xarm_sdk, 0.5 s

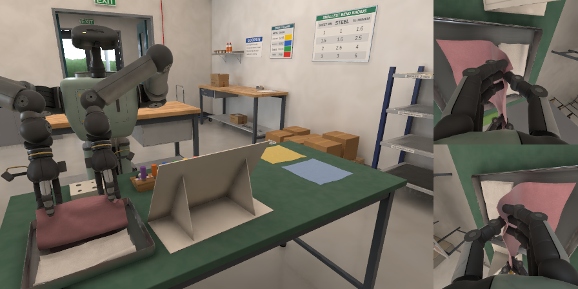R 600 -187 137, 41 5 -91, -91 -9 -41, 0, tips 0 -7 143, 23 3 144, 0 10 147, -23 4 144. L 581 -27 134, 40 4 -91, 91 8 41, 0, tips 0 6 142, 23 -6 145, 0 -12 146, -23 -6 145. Base. Camera 1399 -41 537, -87 40 -30, 42 91 0
right.set_servo_cartesian([599.9, -187.4, 137.3, -155.8, 0.2, -84.1])
right.set_gripper_position(0)
right.move_thumb(0.0, -6.7, 143.4)
right.move_index(23.0, 3.5, 144.1)
right.move_middle(0.0, 10.2, 147.1)
right.move_ring(-23.0, 4.2, 144.2)
left.set_servo_cartesian([581.1, -26.9, 134.1, 156.0, -0.2, 95.1])
left.set_gripper_position(1)
left.move_thumb(0.0, 6.0, 142.4)
left.move_index(23.0, -5.9, 144.7)
left.move_middle(0.0, -11.7, 146.4)
left.move_ring(-23.0, -6.3, 144.7)
base.move(0.0, 0.0, 0.0)

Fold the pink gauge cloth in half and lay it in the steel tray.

right.set_servo_cartesian([600.3, -185.5, 137.5, -155.8, 0.2, -84.1])
right.set_gripper_position(3)
right.move_thumb(0.0, -1.2, 141.0)
right.move_index(23.0, 4.0, 144.6)
right.move_middle(0.0, 2.6, 144.5)
right.move_ring(-23.0, 4.1, 144.1)
left.set_servo_cartesian([581.0, -25.6, 135.2, 156.0, -0.1, 95.1])
left.set_gripper_position(3)
left.move_thumb(0.0, 2.6, 141.0)
left.move_index(23.0, -6.5, 144.7)
left.move_middle(0.0, -6.7, 144.3)
left.move_ring(-23.0, -6.2, 144.7)
